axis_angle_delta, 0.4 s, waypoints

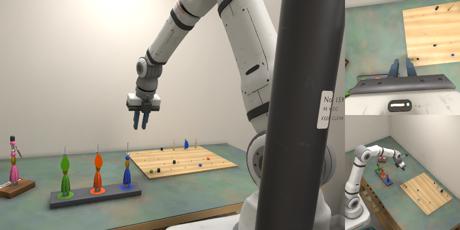R 618 134 194, 34 3 -94, 6 -100 -1, 20. Base. Camera -245 342 376, 92 -36 -15, -35 -93 6

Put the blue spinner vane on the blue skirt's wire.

position: 9.6 -11.2 -2.7; rotation: -0.14 -0.94 0.30 2.3
base: 0.0 0.0 0.0
